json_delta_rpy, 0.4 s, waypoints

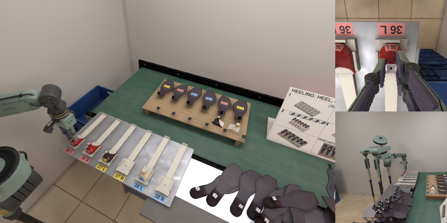R 453 189 98, 0 0 -100, -30 95 0, 15. Base. Camera 366 -470 783, 54 46 -70, 68 -73 3

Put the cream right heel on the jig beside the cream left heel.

{"arm": {"grip": 0.24}, "base": {"forward": 0.1, "left": 0.0, "turn_left": 0.0}}
